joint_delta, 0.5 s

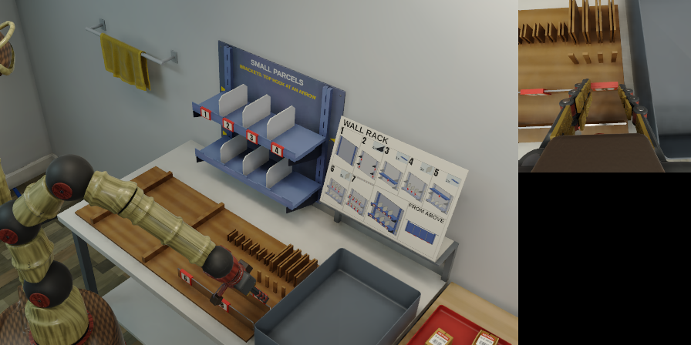R joints 30 -9 45 95 44 38 -87, 575 -176 94, 48 21 -85, 41 -91 0, 49. Torso joints 62. Camera 93 -1260 1425, 33 73 -60, 91 -41 1

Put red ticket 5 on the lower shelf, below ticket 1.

R415450458545445493635489
